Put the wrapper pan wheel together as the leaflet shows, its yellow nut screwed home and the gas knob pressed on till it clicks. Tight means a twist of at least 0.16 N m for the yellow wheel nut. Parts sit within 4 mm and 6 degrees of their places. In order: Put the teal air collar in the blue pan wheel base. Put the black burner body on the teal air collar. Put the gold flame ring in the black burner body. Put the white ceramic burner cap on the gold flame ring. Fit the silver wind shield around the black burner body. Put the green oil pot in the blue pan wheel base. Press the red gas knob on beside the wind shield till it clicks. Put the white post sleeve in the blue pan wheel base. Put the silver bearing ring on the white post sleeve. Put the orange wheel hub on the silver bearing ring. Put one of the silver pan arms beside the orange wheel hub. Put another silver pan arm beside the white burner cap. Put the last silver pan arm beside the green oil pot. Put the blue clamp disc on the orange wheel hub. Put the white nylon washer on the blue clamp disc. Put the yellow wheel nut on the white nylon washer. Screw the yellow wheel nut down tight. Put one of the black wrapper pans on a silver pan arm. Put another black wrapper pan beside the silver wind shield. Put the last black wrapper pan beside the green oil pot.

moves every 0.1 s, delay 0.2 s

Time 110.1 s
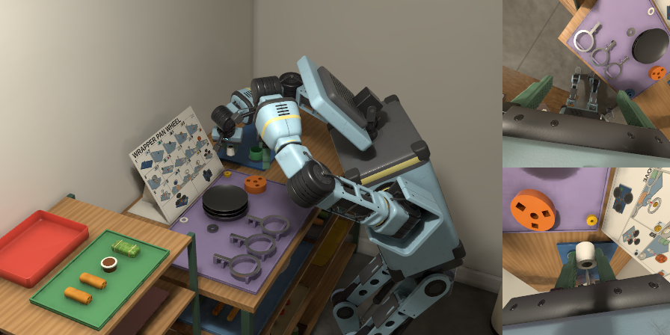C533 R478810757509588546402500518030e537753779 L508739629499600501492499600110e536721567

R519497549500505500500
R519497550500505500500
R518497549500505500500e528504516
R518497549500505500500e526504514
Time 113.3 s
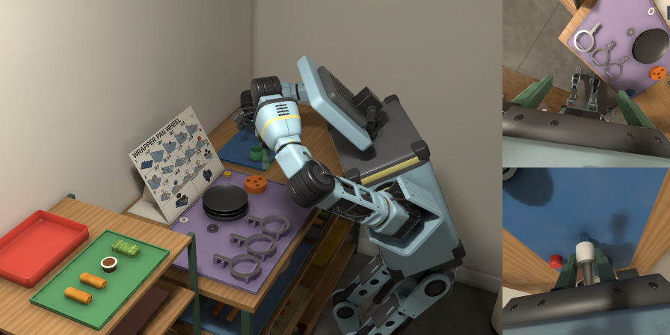C533 R506832836521588543410500543030e569765798 L508739629499600500492500600110e536721567

R500510500
R500505500
hold
R500501500
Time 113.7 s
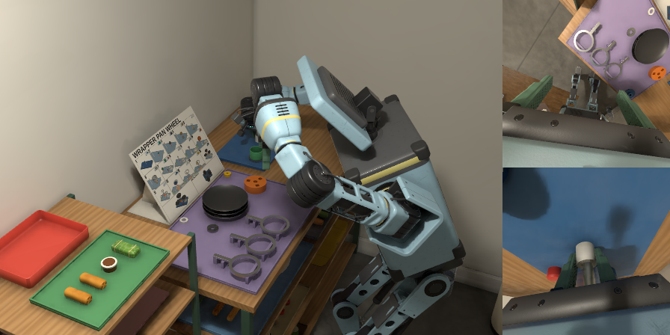C533 R506840836521588543410500543030e567767797 L508739629499600500492500600110e536721567

hold
R500500500
hold
hold
hold
R500500500500500500513
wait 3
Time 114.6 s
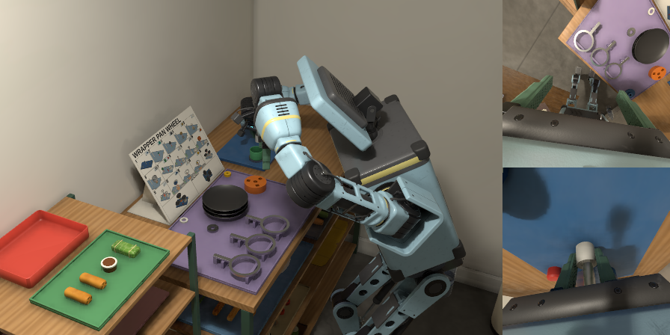C533 R506840836520588543410500543033e567767797 L508739629499600500492500600110e536721567

hold
R500492500
R500481500
R500467500
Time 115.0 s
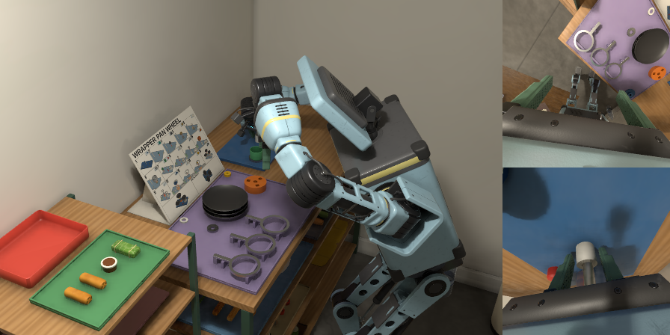C533 R506840836521588543410500543043e567767797 L508739629499600500492500600110e536721567

R500455500
R500448499
R499448497500501500500
R497463485500507502500
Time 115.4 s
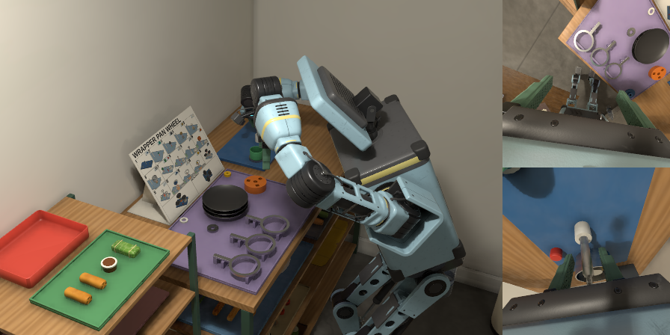C533 R506824836520588543410500543043e570765798 L508739629499600500492500600110e536721567

R493483469500515503503
R489496460501518503500
R489500458501519504500
R490499458501519504500e485493496
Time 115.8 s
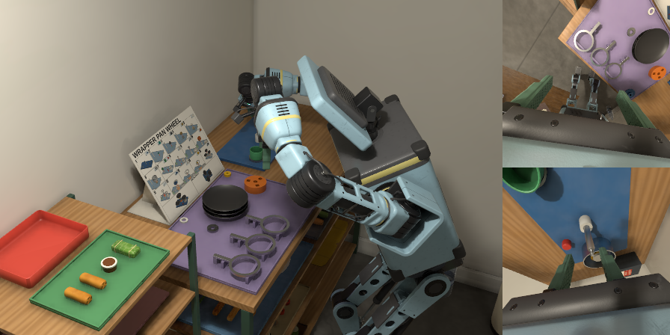C533 R505811829522589541415497553044e570762798 L508739629499600500492500600110e536721567

R490499459501519504500
R489499459501518505500
R490500459500518504503
R490500458500519504500
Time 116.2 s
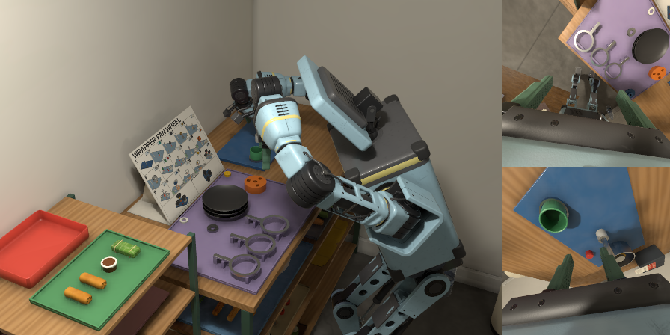C533 R500810809527590535436490576046e563760796 L508739629499600500492500600110e536721567

R489499459501519505500
R489499459501519505500
R489499459500519504500
R489500459500518504500e483495490
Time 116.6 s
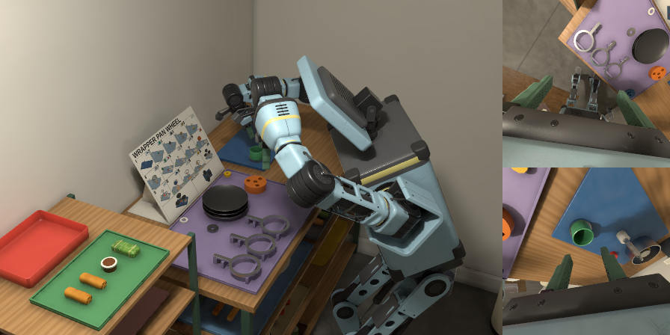C533 R496810793529591529457485589049e556760793 L508739629499600500492500600110e536721567

R489500458501518505504
R489499458501519505500
R489500459500519504500
R488499459500519505500
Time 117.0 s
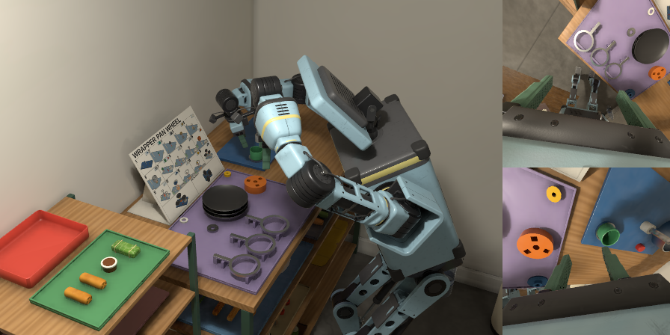C533 R491810774529593522484482597053e548758788 L508739629499600500492500600110e537720567

R489499459501519505500
R489499459501518505500e483495486
R488500459501518505503
R488499459501519504500
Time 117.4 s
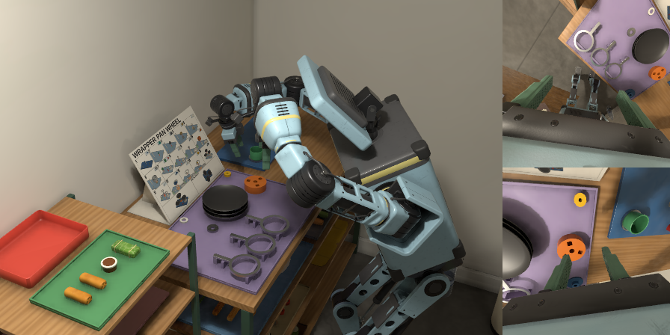C533 R486810754527595514517481597053e541758783 L508739629499600500492500600110e536721567

R488500459500519504500
R488500459500518505500
R488500459501518505500
R488500459501519505500e484497481
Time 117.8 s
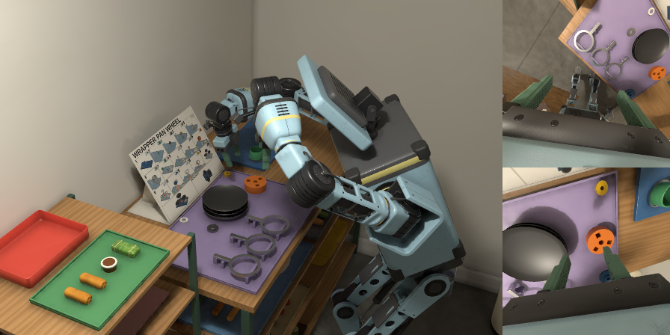C533 R481810736524597508545482588056e533757776 L507739629499600500492500600110e536720567

R488500459501519505500e485494480
R488500460501518505500
R488500459500518505500
R488501459500519505500
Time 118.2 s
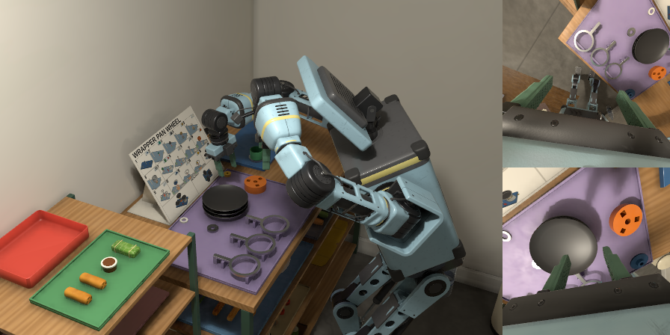C533 R477810720519598504566484574056e526756767 L507739629499600500492500600110e536721567

R488500460501519505500
R488500460501518505500
R488501460501518505500e487496472
R487505461501518505500e488498471
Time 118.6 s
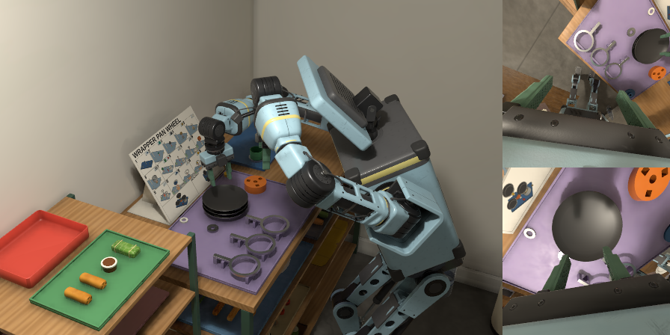C533 R471810700511599500587490549056e520755756 L508739629499600500492500600110e536721567

R488511463501518505500e488502470
R490524469500517504500e491509476
R493539478500515504500e493517483
R496548488501511503500e496522490
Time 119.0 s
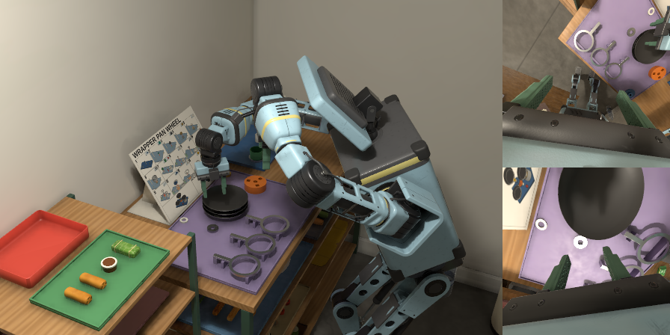C533 R466813683504600500597496524056e514755743 L508739629499600500492500600110e536721567

R498550496500507502500e498524495
R499542500500504502500e499520498
R500530501500502501500
R501516500
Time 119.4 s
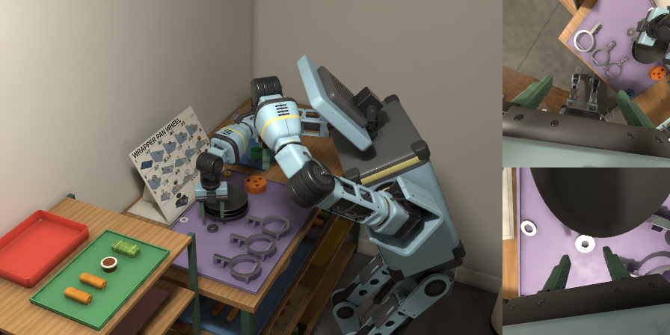C533 R464831678501600500600499510056e512764738 L508739629499600500492500600110e536721567

R500504500
hold
hold
R499506500
R499512501
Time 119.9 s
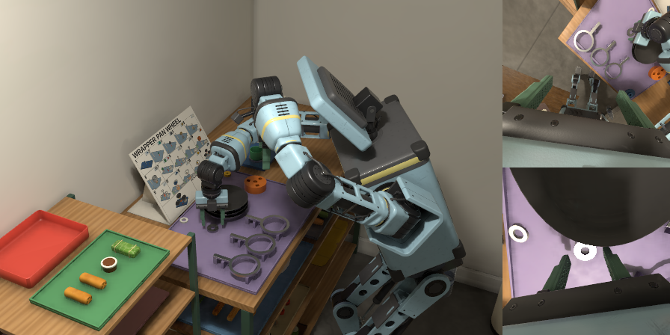C533 R464839678500600500600500508056e512768737 L508739629499600500492499600110e536721567

R500514501
R500511500
R500507500
hold
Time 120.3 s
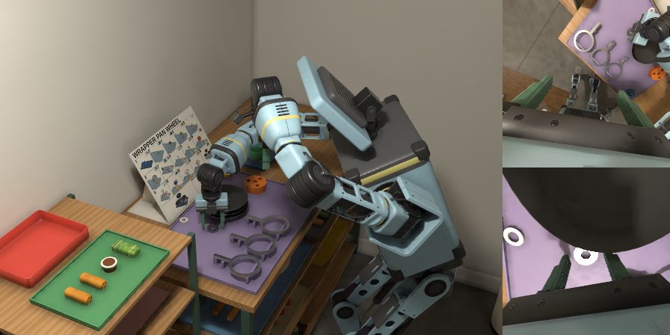C533 R464844679500600500600500508056e512770737 L508739629499600500492500600110e536721567

R500500500
R500500500500500500460
R500500500500500500460
R500500500500500500460
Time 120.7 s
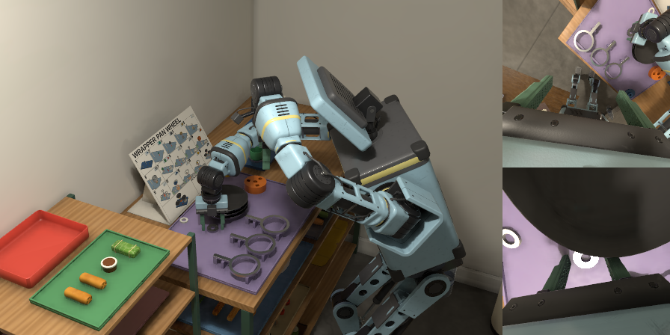C533 R464845679500600500600500508056e512771737 L508739629499600500492500600110e536721567

R500500500500500500460
hold
hold
R500490500
R500478500
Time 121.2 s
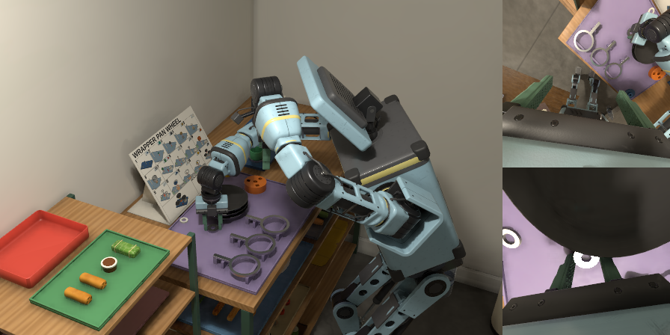C533 R464845679500600500600500508040e512771737 L508739629499600500492500600110e536721567

R500464499e500479503
R500454500500498500500e501474504
R500447501500497500500e502473505
R501448504500497500500e503474506
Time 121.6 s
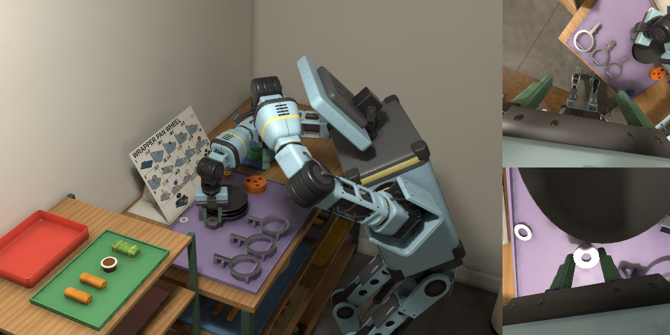C533 R464834678500600500600500508040e512767738 L508739629499600500492500600110e536721567

R504451513500496500500
R507457525500494500500
R511472537500492499500
R513485546500491499500
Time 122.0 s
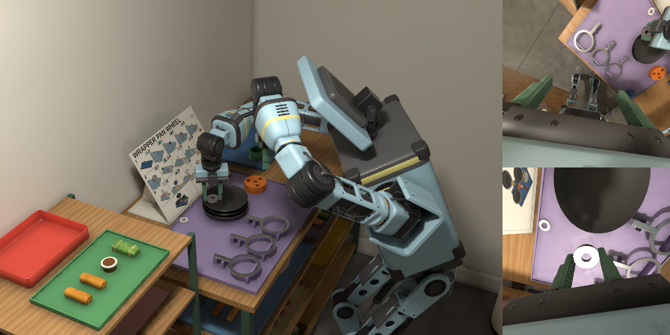C533 R465812682499600499599501514040e514755742 L507739629499600501492499600110e536721567

R514495550500490500500e521498542
R514498552500490500500e524498541
R515500551500491499500
R515500551500491500500
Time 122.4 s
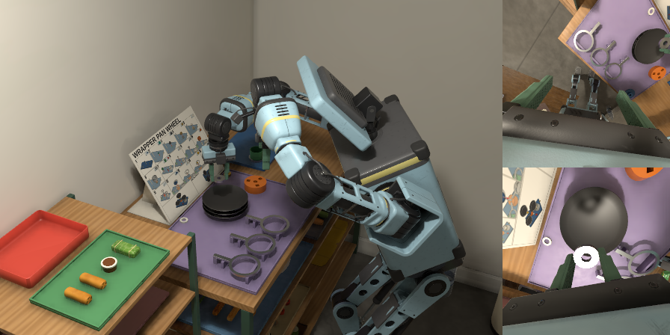C533 R470806703499600499596501528040e521752759 L507740629500600500492499600110e536721567

R515502551501491500500
R514500551500491500500
R514500551500490499500
R515500551500490499500e531504526
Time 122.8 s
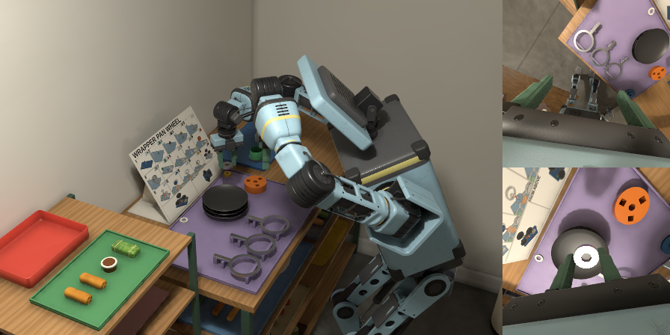C533 R476806722499600500592501540040e533754775 L508739629499600500492499600110e536721567

R514501551500491500500e531502523
R514501551500491500500
R514500551501491500500
R515501552501491500500
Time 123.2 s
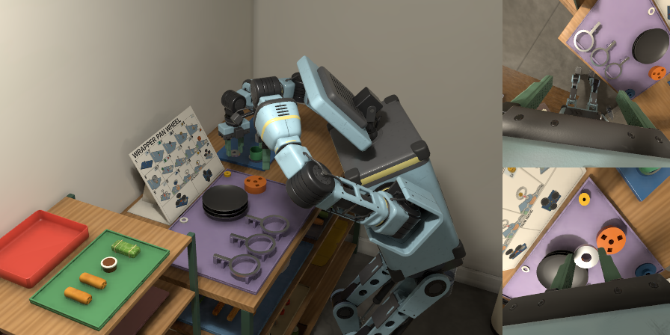C533 R483806748500600499584501554040e547756787 L508739629499600500492499600110e536721567

R514501551500490500500
R514501551500490500500
R514501551500491500500
R514501551500491500500
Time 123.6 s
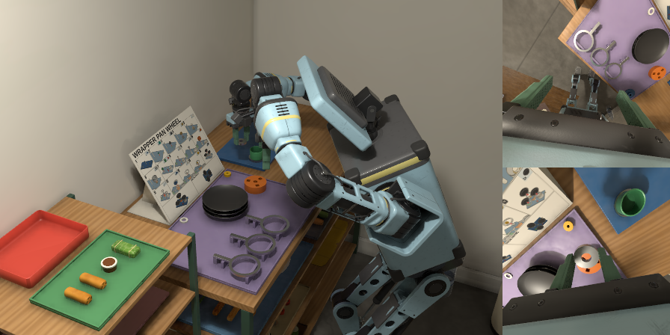C533 R488807768500600499577500564040e560759795 L508739629499600500492499600110e536721567

R514501551501491500500
R514501552501490500500
R514501551500490500500
R514501551500491500500
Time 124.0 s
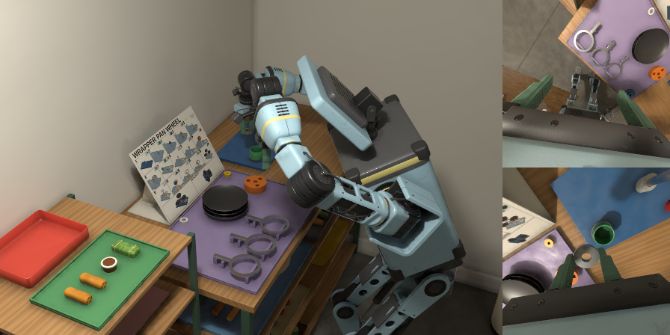C533 R494807790500600499567500574040e570762798 L508739629499600500492499600110e536721567

R514501552501491501500
R514501551501490501500
R514501550501491500500
R513503547501492500500
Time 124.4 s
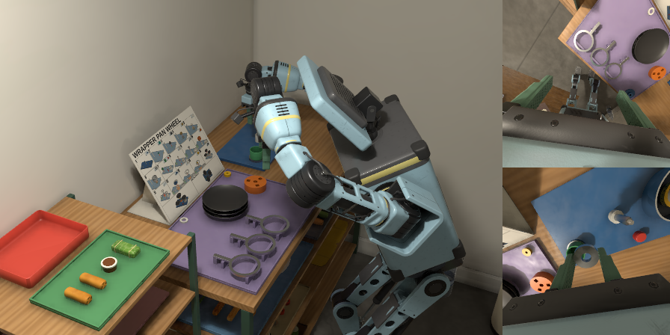C533 R501808816500600499554501584040e576763800 L508739629499600500492499600110e536721567

R509506535501493500500
R505508521501496500500
R502505510501498500500
hold
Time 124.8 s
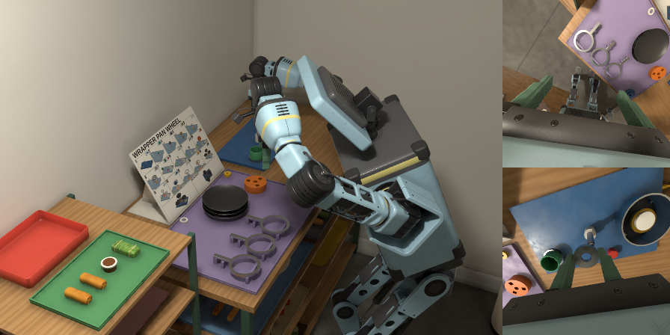C533 R506810834500600499544500590040e575763800 L508739629499600500492500600110e536721567

hold
hold
R499505499
R500510499
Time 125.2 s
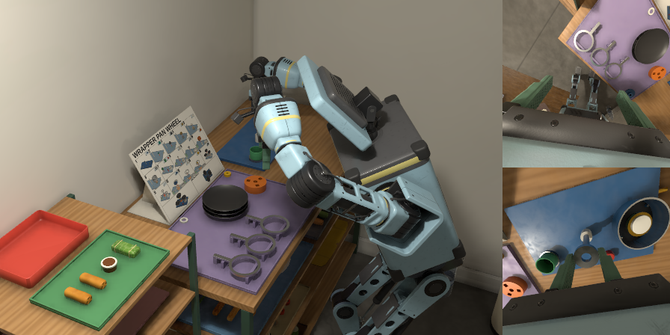C533 R506811835500600500543500590040e574763800 L508739629499600500492500600110e536721567

R500512500
R500511500
R500511500
R500511500
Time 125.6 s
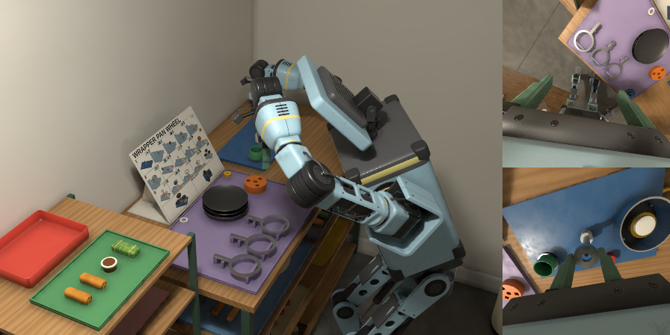C533 R506815835500600500543500590040e575764800 L508739629499600500492500600110e536721567

R500512500
R500515499
R500523499
R500529499499500500500
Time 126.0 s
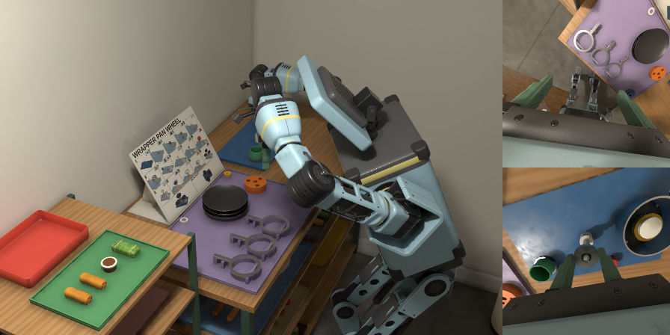C533 R506820835500600500543500590040e575764800 L508739629499600500492500600110e536721567

R500528499
R500523499
R500516499
R500509499
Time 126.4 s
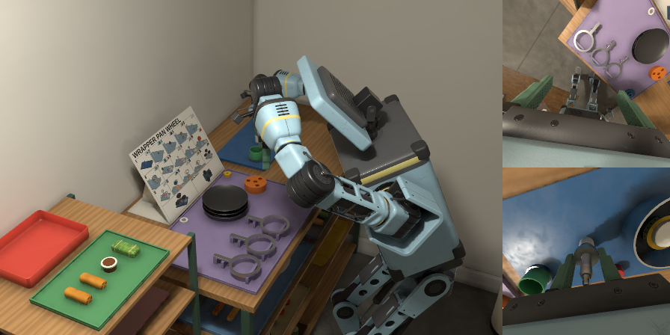C533 R506832835500600500543500590040e574766799 L507739629499600500492500600110e536721567

R500504499
hold
hold
R500500499500500500513
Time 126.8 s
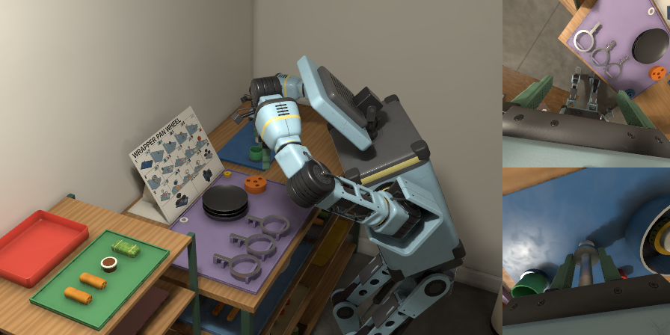C533 R506835835500600500543500590040e573767799 L508739629499600500492500600110e536721567

hold
hold
hold
R500498500
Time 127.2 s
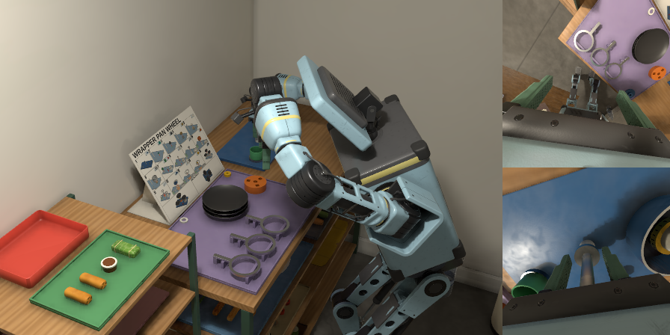C533 R506835835500600500543500590053e573767799 L508739629499600500492500600110e536721567

R500490500
R500478500
R500463500
R500453498
R499455487500501500500
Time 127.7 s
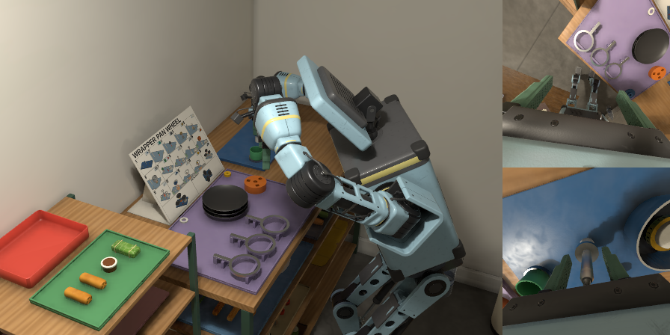C533 R506830835500600500543500590053e574766800 L507739629499600500492500600110e536721567

R499464473500502499506
R498476459500503499500
R498487449499504500512
R498495444499505500500
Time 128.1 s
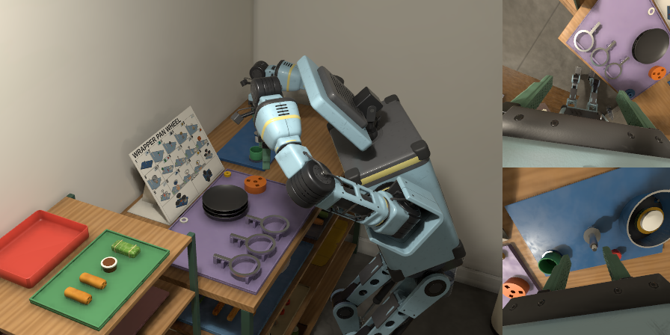C533 R506812829500600500545500589059e577764800 L508739629499600500492500600110e536721567

R497499443499505499510
R497505444499504499500
R497510444499504500507
R497515446499505500500
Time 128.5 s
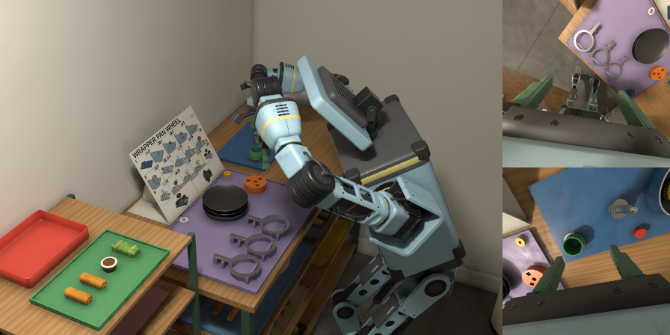C533 R505808806500600500551500586081e581764801 L508739629499600500492500600110e536721567

R498519447499505499505
R498522447499504499500
R497523448499504500505
R497523449500504500500e479501496
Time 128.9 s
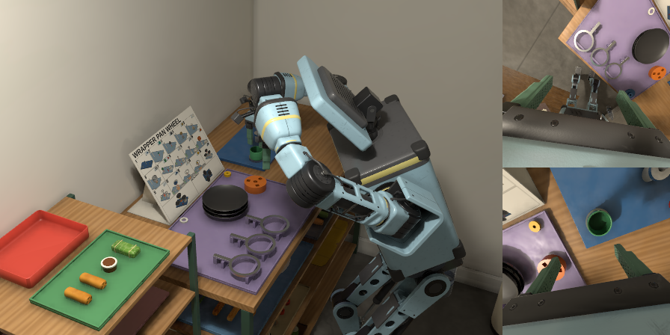C533 R504814783500600500556500583093e579764801 L508739629499600500492500600110e536721567

R498523449500504500505e476501495
R498523451499504500500e474501493
R498524455499504500500
R498521468500503500500
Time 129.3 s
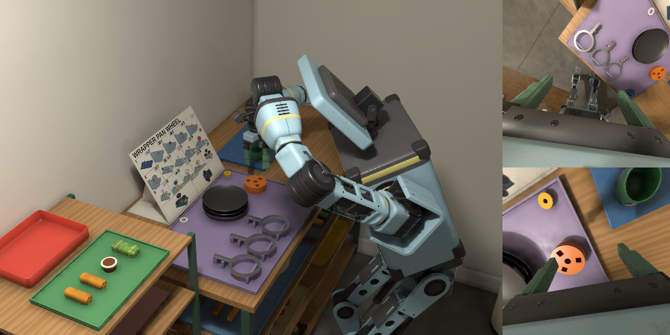C533 R503823763500600500561500579103e570765798 L508739629499600500492500600110e537720567

R500519482500502500500
R500511492
hold
hold
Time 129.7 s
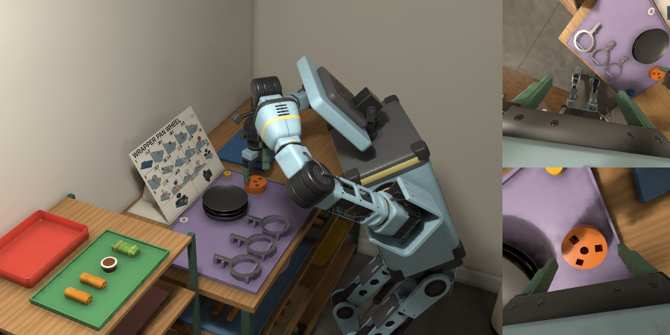C533 R502833745500600500565500576103e561767795 L507739629499600500492500600110e536721567

hold
R499508501
R498516501
R499519501
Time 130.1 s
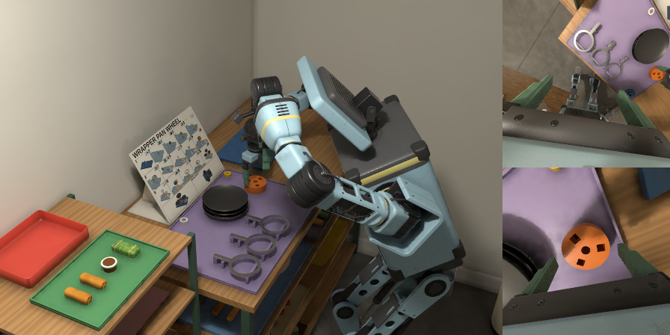C533 R502835745500600500565500576103e560767795 L508739629499600500492500600110e536721567

R500517501
R500510500
hold
R500500500
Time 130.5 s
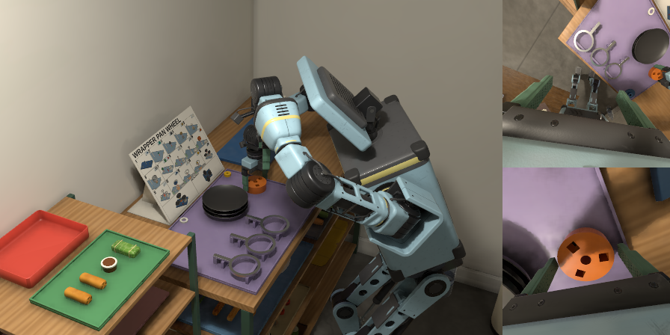C533 R502842745500600500565500576103e559769794 L507739629499600500492500600110e536721567

R500500500500500500460
R500500500500500500460
R500500500500500500460
R500500500500500500490
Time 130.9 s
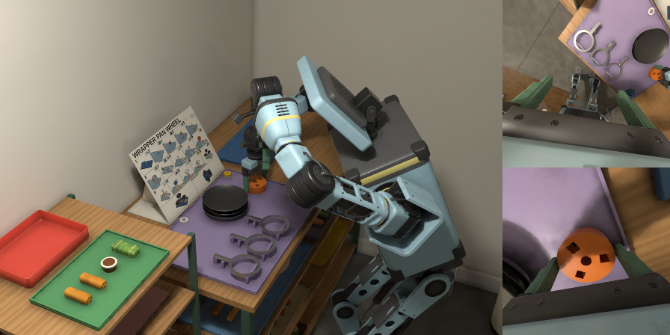C533 R502843745500600500565500576088e559769794 L508739629499600500492500600110e536721567

R500500500500500500490
R500500500500500500490
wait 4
R500490502
R500480507500499500500
R501471520500498500500
R502467533500496500500
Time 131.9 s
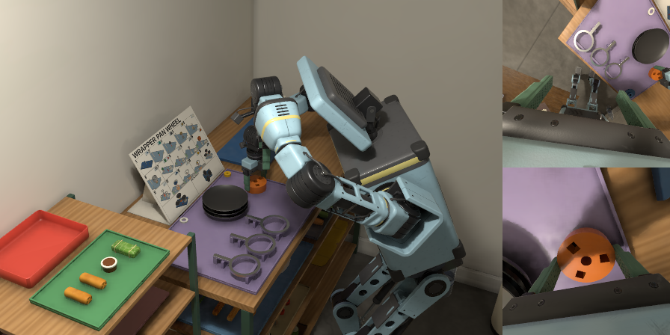C533 R502841746500600500565500576087e560769795 L507739629499600500492500600110e536721567

R502466542500495500500
R503468544500495500500
R502468545500495500500
R502468545500495500500
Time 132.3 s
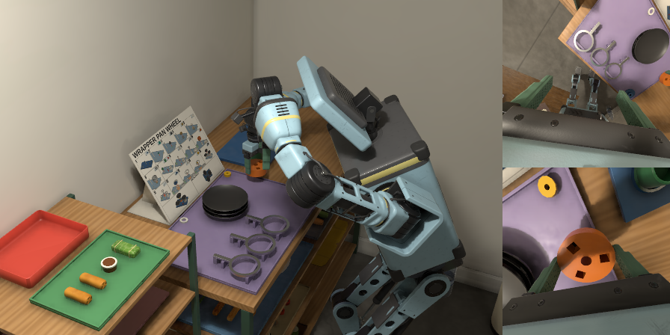C533 R502828759500600500561500579087e569766798 L508739629499600500492499600110e536721567

R502469545500495500500
R503470546500495500500
R503472547500495500500
R502475548501495500500
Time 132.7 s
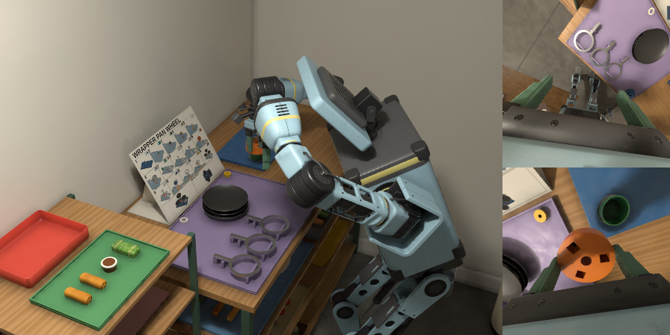C533 R503814779500600499555500584087e578764800 L508739629499600500492499600110e536721567

R502482550501495500500
R502490553501495501500
R502496555501495501500
R503500555501495500500
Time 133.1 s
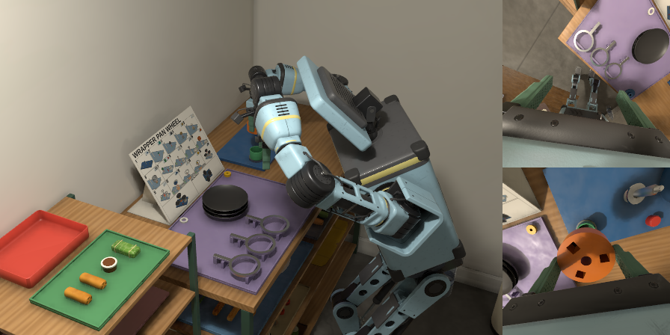C533 R504805797500600499549500587087e580764801 L508739629499600500492499600110e536721567

R502503553501495500500
R502507549501495500500
R501510537501496500500
R500511523
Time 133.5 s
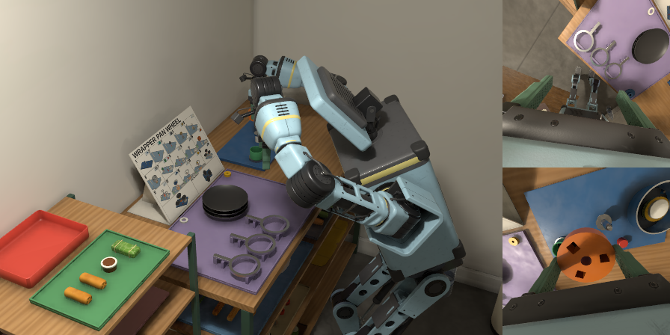C533 R506804823500600499541501591087e578763800 L508739629499600500492500600110e536721567

R500507511
hold
hold
hold
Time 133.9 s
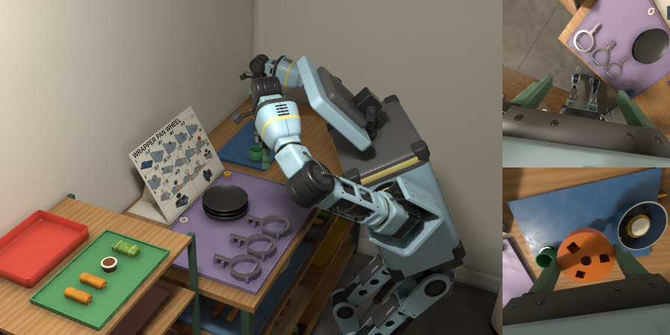C533 R506808835500600499538501593087e574764799 L507739629499600500492500600110e536721567

R500505500
R500511500
R500512499
R500511499
